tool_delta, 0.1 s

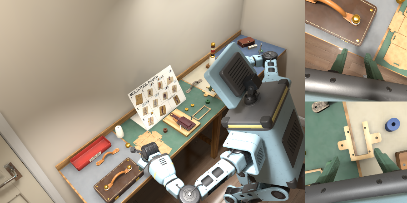R 325 1327 1527, -24 94 23, 72 1 70, 82. L -192 1282 838, -30 94 19, 55 0 84, 41. Base. Camera 2213, -7 68 73, 99 11 0

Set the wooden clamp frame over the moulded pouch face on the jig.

R496511519500500500500 L500500500 B500500500
